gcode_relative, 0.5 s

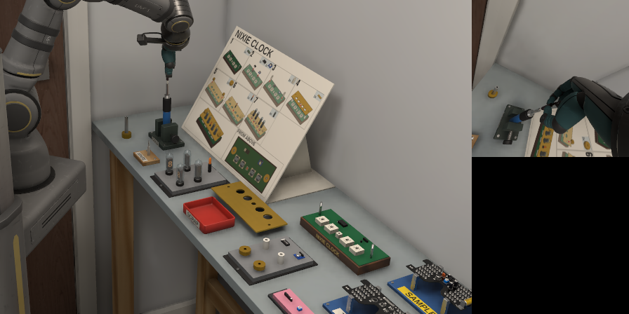R 467 -184 977, 0 0 -100, 94 34 0, 0, tips 14 29 90, 16 45 91, 5 37 61. Camera -1170 -741 1659, 87 20 -46, 25 -97 6

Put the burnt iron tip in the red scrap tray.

G91 G1 X0.0 Y-0.1 Z18.5 A0.0 B0.0 C0.0 S0.3
M100 (thumb) 0.0 1.1 0.3
M100 (index) 0.6 -1.8 -0.8
M100 (middle) 0.1 0.2 -4.1
